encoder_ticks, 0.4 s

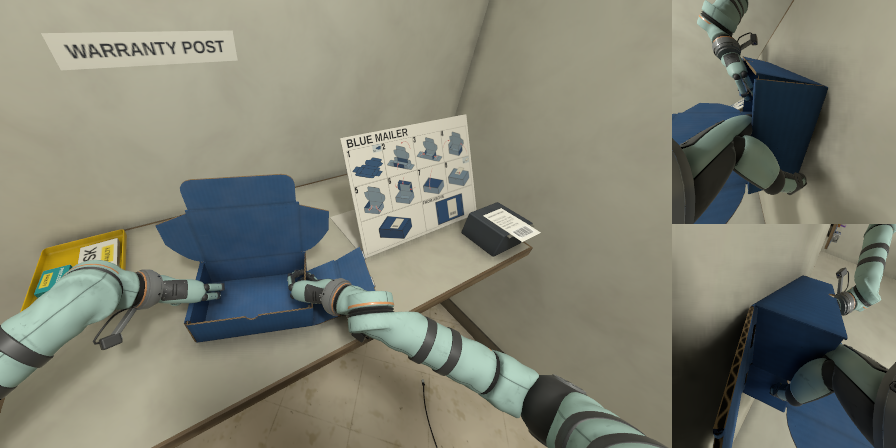R joints 39 32 -42 108 23 -43 -26, 563 -30 45, 90 0 -43, 4 100 7, 0, tips 12 32 104, 22 41 105, 3 43 104. L joints 41 52 -31 100 90 -59 -51, 564 185 24, 57 0 -82, 1 100 0, 41, tips 12 -13 104, 17 -67 105, 3 -67 105. Torso joints 207. Base. Head -10 30. Camera 170 -16 519, 75 -15 -64, -18 -98 3
2489,2410,1569,3282,2306,1559,1747,0,12,32,104,22,41,105,3,43,104,2515,2640,1695,3190,3069,1371,1468,41,12,-13,104,17,-67,105,3,-67,105,207,0,0,2048,1931,2390

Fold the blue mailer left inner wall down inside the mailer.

2488,2408,1567,3269,2293,1573,1740,0,13,36,103,20,38,104,3,42,104,2517,2644,1697,3193,3073,1371,1469,51,12,-6,104,17,-72,105,3,-73,105,207,0,0,2048,1931,2390
